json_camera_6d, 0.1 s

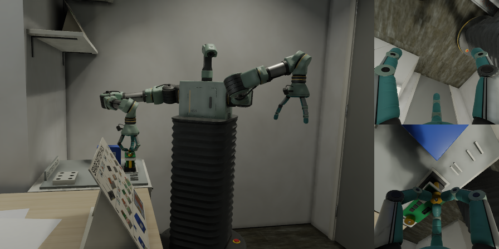R -303 143 1659, -3 99 13, 90 -3 43, 19, tips 0 -19 132, 15 9 131, -14 8 131. L 466 -28 1337, -3 99 13, -93 -8 35, 142, tips 0 82 147, 71 -41 147, -71 -41 147. Base. Camera 470, 3 -99 -13
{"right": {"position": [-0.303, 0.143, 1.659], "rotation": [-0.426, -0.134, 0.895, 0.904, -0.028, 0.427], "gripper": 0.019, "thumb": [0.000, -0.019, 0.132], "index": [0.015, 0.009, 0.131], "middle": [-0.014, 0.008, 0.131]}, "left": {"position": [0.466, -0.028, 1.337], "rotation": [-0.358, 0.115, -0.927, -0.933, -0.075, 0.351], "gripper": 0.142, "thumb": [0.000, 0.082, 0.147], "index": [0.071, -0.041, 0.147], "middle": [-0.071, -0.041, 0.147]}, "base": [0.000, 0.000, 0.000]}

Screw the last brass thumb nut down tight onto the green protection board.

{"right": {"position": [-0.303, 0.144, 1.659], "rotation": [-0.205, -0.137, 0.969, 0.978, 0.003, 0.207], "gripper": 0.004, "thumb": [0.000, 0.004, 0.114], "index": [-0.013, -0.007, 0.102], "middle": [0.012, -0.007, 0.103]}, "left": {"position": [0.466, -0.028, 1.337], "rotation": [-0.358, 0.115, -0.927, -0.933, -0.074, 0.352], "gripper": 0.142, "thumb": [0.000, 0.082, 0.147], "index": [0.071, -0.041, 0.147], "middle": [-0.071, -0.041, 0.147]}, "base": [0.000, 0.000, 0.000]}
